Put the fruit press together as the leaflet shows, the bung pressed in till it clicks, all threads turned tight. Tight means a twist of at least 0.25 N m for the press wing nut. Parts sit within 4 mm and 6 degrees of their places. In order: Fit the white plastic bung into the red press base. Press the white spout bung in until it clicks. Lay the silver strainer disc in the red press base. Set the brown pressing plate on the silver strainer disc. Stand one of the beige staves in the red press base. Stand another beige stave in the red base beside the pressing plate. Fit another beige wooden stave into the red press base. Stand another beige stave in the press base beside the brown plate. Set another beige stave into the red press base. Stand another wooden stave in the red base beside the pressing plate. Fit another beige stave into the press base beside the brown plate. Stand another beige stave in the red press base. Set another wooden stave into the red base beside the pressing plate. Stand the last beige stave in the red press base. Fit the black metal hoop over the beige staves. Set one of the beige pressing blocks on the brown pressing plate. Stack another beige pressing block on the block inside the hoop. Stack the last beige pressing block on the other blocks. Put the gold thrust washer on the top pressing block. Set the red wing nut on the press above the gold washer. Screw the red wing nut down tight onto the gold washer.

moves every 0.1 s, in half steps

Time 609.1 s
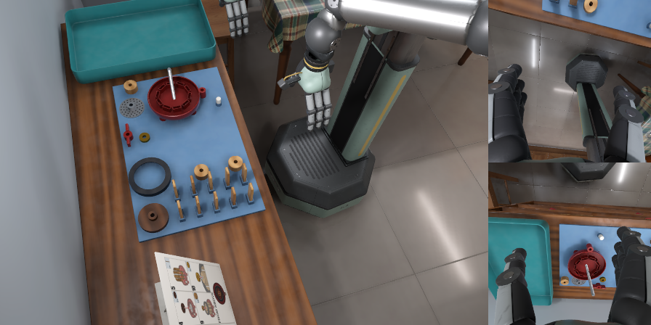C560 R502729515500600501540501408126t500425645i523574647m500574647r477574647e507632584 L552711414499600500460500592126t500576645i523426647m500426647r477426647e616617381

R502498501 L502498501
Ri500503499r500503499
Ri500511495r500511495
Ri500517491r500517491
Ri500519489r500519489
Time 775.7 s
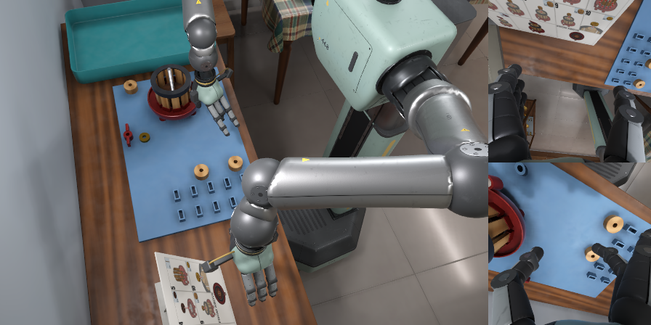C560 R489757436503600498574496433070t500453645i523599633m500540647r477601631e476650504 L514711306499600500460500592126t500576645i523426647m500426647r477426647e587620310

R555548443497472497500t500504500m500499500
R553550444499474498500t500501500i500503497m500491499r500501499
R551552442498474499500t500498500i500504496m500499500
R553552442496474499500t500502500i500504496
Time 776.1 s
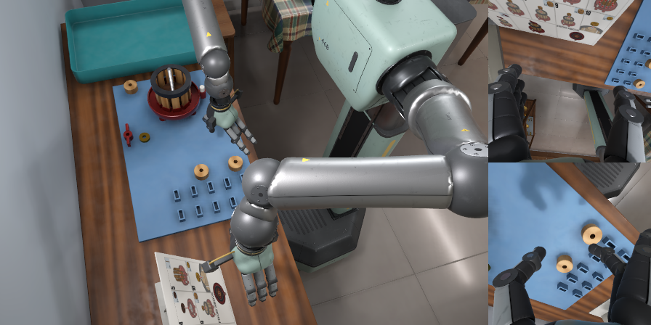C560 R500769423505600498586495449064t500455645i523598633m500536647r477600631e474658486 L514711306499600500460500592126t500576645i523426647m500426647r477426647e587620310

R553552442496474499500t500504500m500503500r500502498e504536420
R545552450498478499500e506538427
R535552464498482499500t500502499i500504496m500496499e510540443
R520538481498490499500t500508499i500502498m500486498r500499500
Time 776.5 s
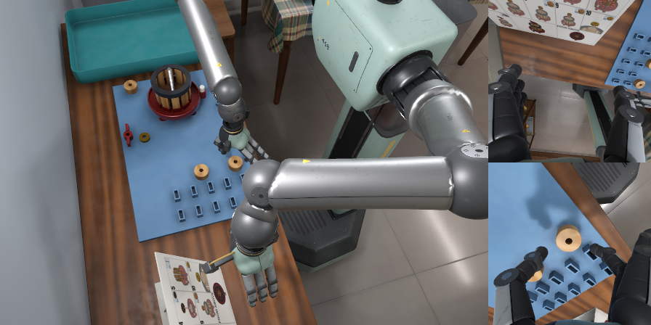C560 R509780413506600498593493463060t500459645i523598633m500536646r477600632e476667470 L514711306499600500460500592126t500576645i523426647m500426647r477426647e587619310

R507514496t500502500m500501500r500503497
R501500502i500505496
Rr500504496
Rt500499500r500504496
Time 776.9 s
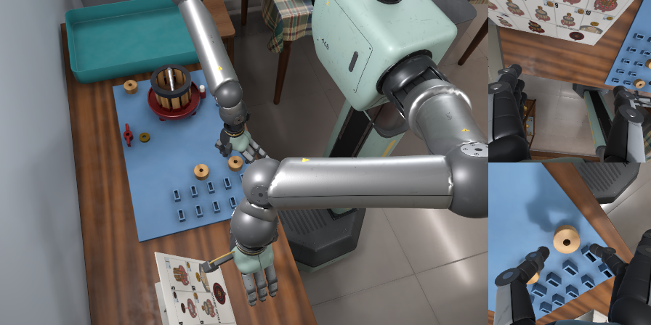C560 R509781412506600497593493464059t500460645i523600631m500538646r477599633e476668469 L514711306499600500460500592126t500576645i523426647m500426647r477426647e587620310

hold
Ri500502498r500504496
R499500504
hold
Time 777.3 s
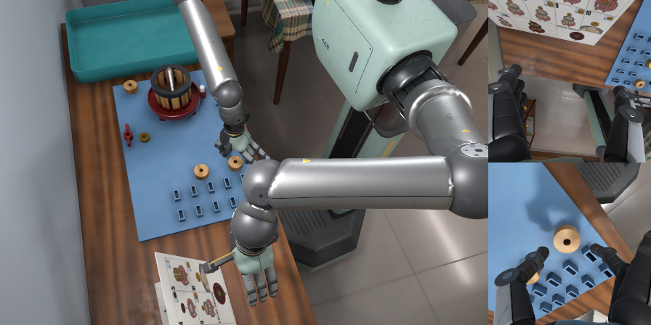C560 R509781412506600497593493464060t500460645i523601631m500538646r477598633e476668469 L514711306499600500460500592126t500576645i523426647m500426647r477426647e587620310

Ri500502498
Rr500504496
Ri500503497
R501504502
R501516502500498500500
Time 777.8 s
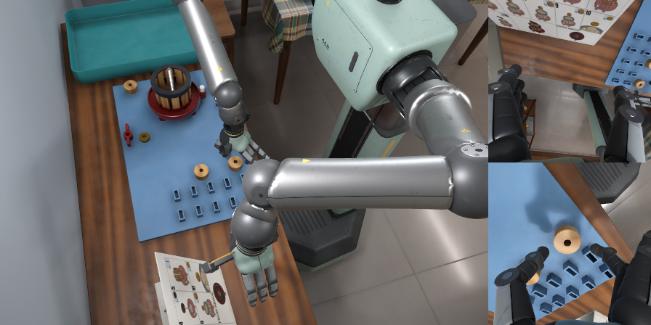C560 R509782413506600497593493464060t500460645i523601631m500538646r477598633e476669469 L514711306499600500460500592126t500576645i523426647m500426647r477426647e587620310

R499528502502498501500t500502500i500502498m500498500
R499534502t500505500m500495500
R502528501
R501514502500500500500t500505500m500495500
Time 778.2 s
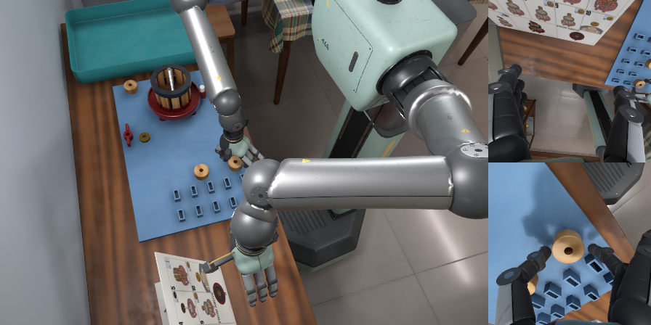C560 R509788412506600499593494464053t500464645i523600632m500534647r477598633e477673467 L514711306499600500460500592126t500576645i523426647m500426647r477426647e587620310

R501504502t500505500m500495500
Rt500505500m500495500
Rt500505500m500495500
Rt500501500m500499500
Rt500503499i500502498m500495499r500504496
Rt500506498i500499500m500490497r500502499
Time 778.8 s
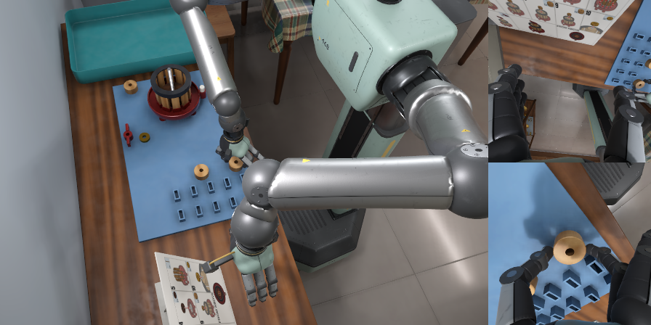C560 R509789412506600499593494464045t500468645i523600632m500530647r477598633e477674467 L514711306499600500460500592126t500576645i523426647m500426647r477426647e587620310

R498490506t500509498i500496503m500486497r500498502
R489468516500498500500i500494504m500487497r500495504
R477448529500494500500t500509498i500495503m500487497r500493505
R461444549498490499500i500498502r500494504
